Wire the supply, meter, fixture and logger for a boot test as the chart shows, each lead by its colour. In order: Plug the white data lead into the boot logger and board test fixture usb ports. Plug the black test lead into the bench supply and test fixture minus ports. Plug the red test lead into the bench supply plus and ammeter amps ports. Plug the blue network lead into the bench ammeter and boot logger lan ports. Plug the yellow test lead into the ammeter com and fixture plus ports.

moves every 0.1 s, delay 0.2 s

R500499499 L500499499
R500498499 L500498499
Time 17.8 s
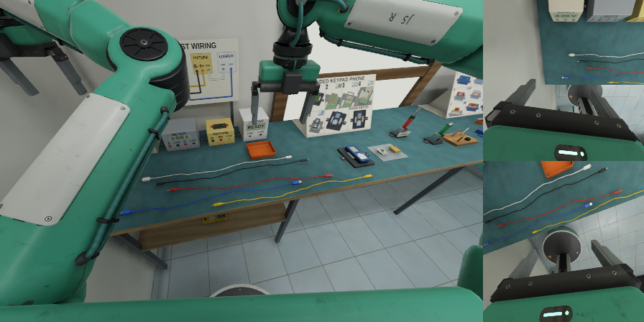C545 R525555338499600500600501503110e611515311 L385542351500600500600500504110e466521319

R500494499e499496501 L500494498e499496501
R500489498e499490501 L499489498e499490501
R499483498e499485502 L499483498e499485501
R499479498e499482502 L500479498e499481501
R500476499e499479501 L500476499e498479501
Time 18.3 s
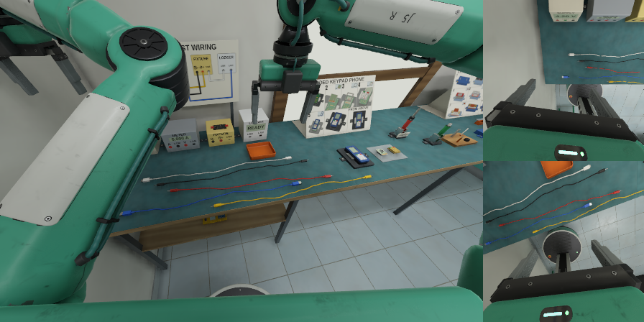C545 R525554338499600500600501503110e611514311 L385542351500600500600500504110e466520319

R500472499e498477500 L500472499e497477500
R500475499e498479501 L499475499e498479500
R500478499e499481502 L499478499e499480501
R500478499e499480502 L500479499e499480501
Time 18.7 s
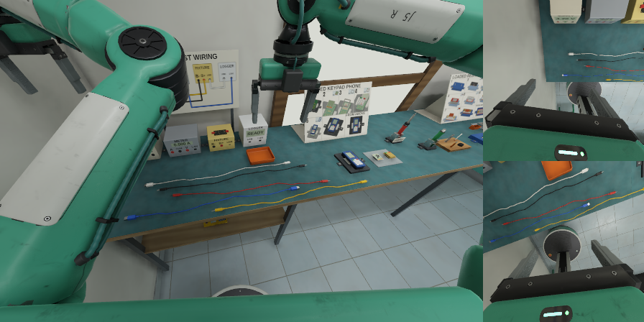C545 R525553338499600500600501503110e611513311 L385540351500600500600500504110e465519319

R500477499e499479501 L500477499e499480501
R500477498e499479501 L500477498e499479501
R500477498e499479501 L500477498e499479501
R499479499e499480501 L500479498e499480501
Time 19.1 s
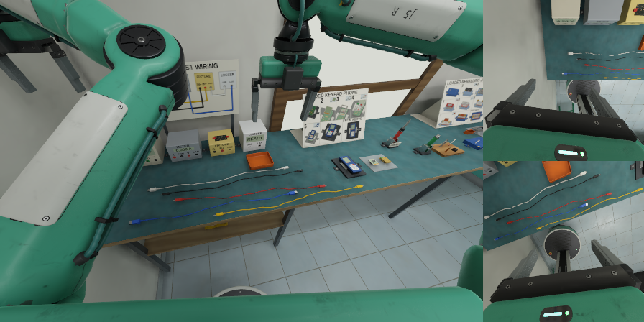C545 R525553338499600500600501503110e611513311 L385540351500600500600500504110e465519319

R499479499e499481501 L500479499e499481501
R500479499e499481502 L500479499e499481501
R500479499e499480502 L499479499e499480501
R500477498e499479501 L499477498e498479501
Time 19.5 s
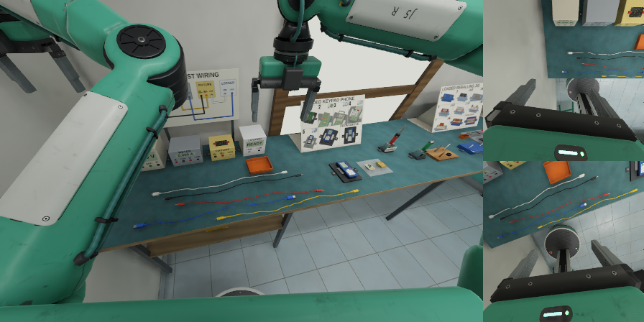C545 R525553338499600500600501503110e611513311 L385540351500600500600500504110e466519319

R500477498e499480501 L500477498e498479501
R500479498e499481502 L500479498e499481501
R500479499e499480502 L500479499e499480501
R499478499e499479501 L500478499e499479501
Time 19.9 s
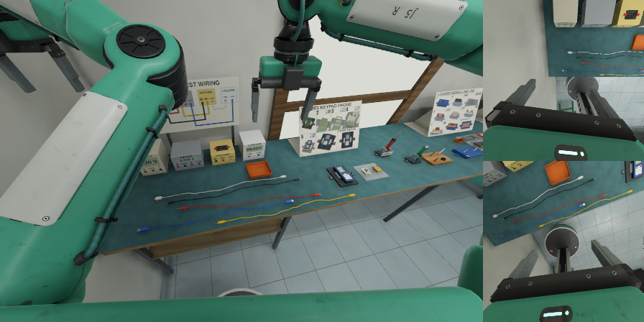C545 R525553338499600500600501503110e611513311 L385540351500600500600500504110e466519319

R499478499e499480501 L500478499e499480501
R500479498e499481502 L499479498e499481501
R500481498e500481502 L499481498e499481501
R500486499e500484502 L500486498e500484502
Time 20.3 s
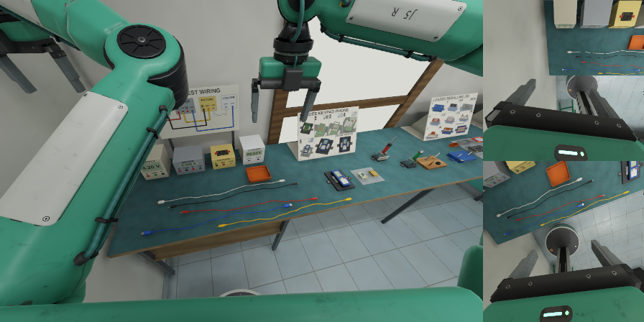C545 R525553338499600500600501503110e611514311 L385541351500600500600500504110e466519319

R500491499e499491502 L500492499e500492501
hold
hold
hold
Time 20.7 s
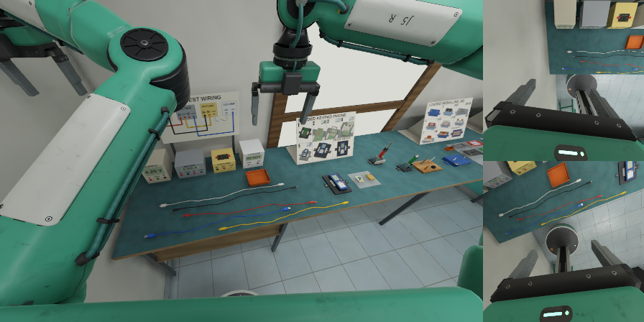C545 R525555338499600500600501503110e612515311 L385543351500600500600500504110e466521319

hold
hold
L500498498 B501496502
B504487507
